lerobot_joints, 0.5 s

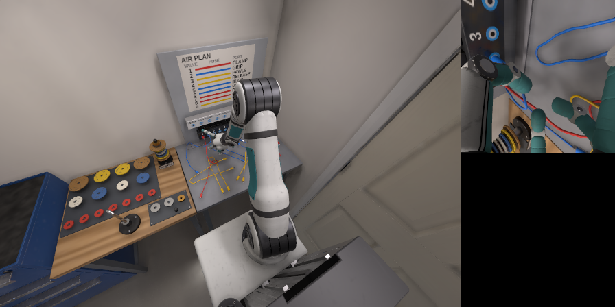R joints 14 34 118 -61 -21 -87, 669 -75 94, 66 15 -74, -60 70 -39, 33, tips 0 -25 133, 113 -36 130, 14 20 132, -14 20 132, -113 -36 129. Torso joints 738. Base. Camera 11 152 820, 57 -29 -77, -45 -89 0
{"j1.pos": 14.2, "j2.pos": 33.7, "j3.pos": 117.5, "j4.pos": -60.6, "j5.pos": -20.5, "j6.pos": -86.9, "grip.pos": 21, "thumb_x.pos": 0.0, "thumb_y.pos": -24.8, "thumb_z.pos": 132.6, "index_x.pos": 112.6, "index_y.pos": -36.4, "index_z.pos": 129.5, "middle_x.pos": 14.5, "middle_y.pos": 19.8, "middle_z.pos": 132.4, "ring_x.pos": -14.2, "ring_y.pos": 19.9, "ring_z.pos": 132.2, "little_x.pos": -113.1, "little_y.pos": -36.4, "little_z.pos": 129.0, "t1.pos": 737.8, "forward.pos": 0.0, "left.pos": 0.0, "turn_left.pos": 0.0}

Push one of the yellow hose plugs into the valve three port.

{"j1.pos": -0.1, "j2.pos": 33.3, "j3.pos": 112.1, "j4.pos": -46.5, "j5.pos": 23.1, "j6.pos": -66.8, "grip.pos": 21, "thumb_x.pos": 0.0, "thumb_y.pos": -24.2, "thumb_z.pos": 132.8, "index_x.pos": 111.8, "index_y.pos": -36.0, "index_z.pos": 130.2, "middle_x.pos": 14.5, "middle_y.pos": 20.0, "middle_z.pos": 132.6, "ring_x.pos": -13.9, "ring_y.pos": 19.8, "ring_z.pos": 132.3, "little_x.pos": -113.3, "little_y.pos": -36.5, "little_z.pos": 129.3, "t1.pos": 737.8, "forward.pos": -0.1, "left.pos": 0.0, "turn_left.pos": 0.0}
